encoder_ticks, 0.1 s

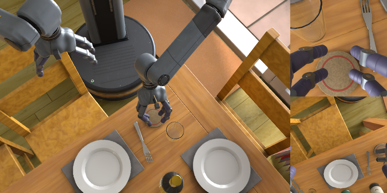R joints 138 50 -116 100 -59 98 135, 510 -162 388, 0 0 -100, 0 100 0, 151, tips 22 -87 176, 22 87 176, -22 87 176, -22 -87 176. L joints 103 41 -117 101 -114 57 -19, 673 104 49, 50 0 -87, 0 -100 0, 36, tips 22 28 176, 22 -28 176, -22 -28 176, -22 28 176. Torso joints 603. Camera 989 -24 1282, -32 8 -94, 24 97 1
3624,2620,730,3188,1378,3165,3586,151,22,-87,176,22,87,176,-22,87,176,-22,-87,176,3216,2516,722,3200,752,2697,1829,36,22,28,176,22,-28,176,-22,-28,176,-22,28,176,603

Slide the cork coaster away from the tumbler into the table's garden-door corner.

3623,2620,730,3187,1378,3165,3586,151,22,-87,176,22,87,176,-22,87,176,-22,-87,176,3212,2515,721,3199,747,2694,1832,37,22,28,176,22,-28,176,-22,-28,176,-22,28,176,603
